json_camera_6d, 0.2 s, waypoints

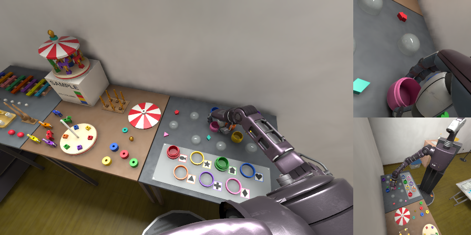R 177 36 775, 0 59 81, -58 -66 48, 41, tips 13 10 105, 20 63 106, 6 64 105, -8 34 54, -18 33 49. Base. Head -20 54. Camera 678, 0 -58 -81
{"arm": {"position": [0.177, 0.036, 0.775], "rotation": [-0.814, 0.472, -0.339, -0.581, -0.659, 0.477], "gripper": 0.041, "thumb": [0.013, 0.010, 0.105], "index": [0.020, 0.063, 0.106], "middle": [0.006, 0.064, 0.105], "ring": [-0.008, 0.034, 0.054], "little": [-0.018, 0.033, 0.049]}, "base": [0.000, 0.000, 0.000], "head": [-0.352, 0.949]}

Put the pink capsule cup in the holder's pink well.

{"arm": {"position": [0.176, 0.033, 0.769], "rotation": [-0.814, 0.472, -0.339, -0.581, -0.659, 0.477], "gripper": 0.026, "thumb": [0.014, 0.027, 0.103], "index": [0.019, 0.055, 0.105], "middle": [0.005, 0.054, 0.103], "ring": [-0.008, 0.034, 0.052], "little": [-0.018, 0.033, 0.047]}, "base": [0.000, 0.000, 0.000], "head": [-0.350, 0.947]}
